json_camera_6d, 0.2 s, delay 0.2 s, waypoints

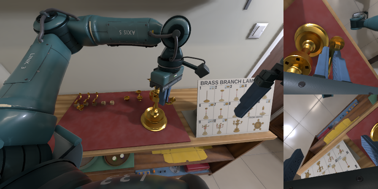R 260 49 175, 0 80 60, -90 -26 35, 110. L 80 22 347, 1 81 59, -71 42 -56, 9. Base. Head 26 37. Camera 488, 0 -80 -60
{"right": {"position": [0.260, 0.049, 0.175], "rotation": [-0.436, 0.544, -0.717, -0.900, -0.263, 0.347], "gripper": 0.110}, "left": {"position": [0.080, 0.022, 0.347], "rotation": [0.701, 0.413, -0.581, -0.713, 0.419, -0.563], "gripper": 0.009}, "base": [0.000, 0.000, 0.000], "head": [0.451, 0.649]}

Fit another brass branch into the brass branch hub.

{"right": {"position": [0.260, 0.049, 0.175], "rotation": [-0.436, 0.544, -0.717, -0.900, -0.263, 0.347], "gripper": 0.110}, "left": {"position": [0.088, 0.022, 0.343], "rotation": [0.660, 0.432, -0.615, -0.751, 0.398, -0.527], "gripper": 0.000}, "base": [0.000, 0.000, 0.000], "head": [0.441, 0.648]}
